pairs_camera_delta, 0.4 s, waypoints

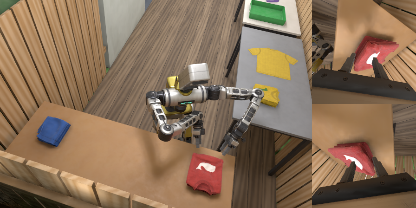R 294 277 1644, 10 96 25, 38 -27 88, 50. L 455 320 1626, -50 80 33, 0 38 -93, 51. Base. Camera 2322, 7 -63 -78

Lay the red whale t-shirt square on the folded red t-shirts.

R: position x=-3 y=-22 z=-11 rotation rx=+2.7 ry=-0.2 rz=-0.9 grip=+24 | L: position x=+10 y=-20 z=-12 rotation rx=+2.3 ry=+1.4 rz=+0.4 grip=+24
